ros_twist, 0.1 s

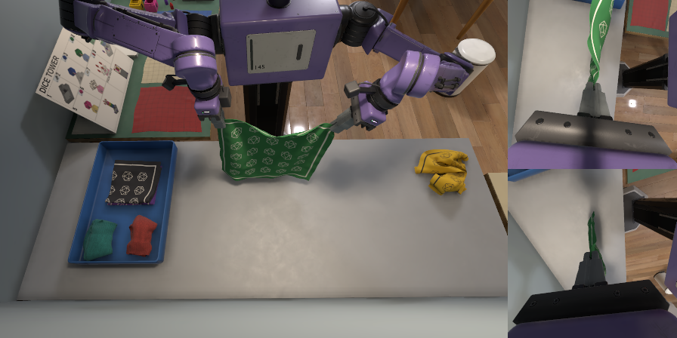R 376 -189 1177, 2 10 -99, -99 14 0, 2. L 416 110 1175, -6 -47 -88, -99 13 0, 2. Base. Camera 784 -129 1757, -42 3 -91, 9 100 -1

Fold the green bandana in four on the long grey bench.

right_twist: {linear: {x: -0.027, y: -0.005, z: -0.084}, angular: {x: 0.00, y: 0.00, z: 0.00}}
right_gripper: {position: 0.004}
left_twist: {linear: {x: -0.027, y: 0.007, z: -0.079}, angular: {x: 0.10, y: -0.03, z: 0.00}}
left_gripper: {position: 0.002}
cmd_vel: {linear: {x: 0.000, y: 0.000}, angular: {z: 0.00}}
